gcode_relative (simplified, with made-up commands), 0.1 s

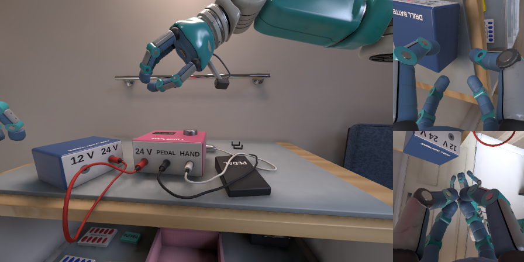R 424 -3 207, 5 77 -64, -77 43 46, 8, tips 0 -10 123, 11 0 123, 0 11 123, -11 0 123. L 417 232 111, 42 -28 -86, -90 -26 -35, 37, tips 0 25 123, 37 0 125, 0 -26 123, -25 0 123. Base. Camera 169 -23 165, 95 -24 -19, -24 -97 0

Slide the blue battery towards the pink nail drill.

T1 G91 G1 X0.0 Y0.0 Z0.0 A0.0 B0.0 C0.0 S7.8
T2 G91 G1 X-0.5 Y1.0 Z10.6 A0.0 B0.0 C0.0 S36.8
